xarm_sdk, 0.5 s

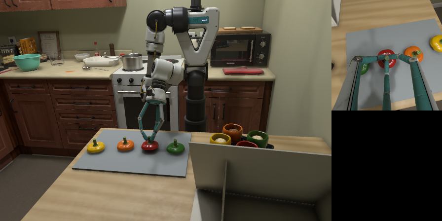R 523 -217 55, 53 -16 -83, -65 -70 -28, 9, tips 0 -11 199, 10 6 200, -9 6 199. Base. Camera 1356 -89 544, -91 -7 -40, -5 100 -4
arm.set_servo_cartesian([523.2, -216.6, 55.3, -161.3, -28.6, -52.0])
arm.set_gripper_position(45)
arm.move_thumb(0.0, -10.5, 198.6)
arm.move_index(9.8, 6.4, 199.6)
arm.move_middle(-9.3, 5.5, 199.1)
base.move(0.0, 0.0, 0.0)

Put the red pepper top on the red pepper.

arm.set_servo_cartesian([544.6, -138.6, 121.0, -161.2, -28.6, -38.5])
arm.set_gripper_position(0)
arm.move_thumb(0.0, 0.0, 194.8)
arm.move_index(-4.2, -3.5, 193.6)
arm.move_middle(3.6, -2.0, 194.0)
base.move(0.0, -0.2, 0.0)
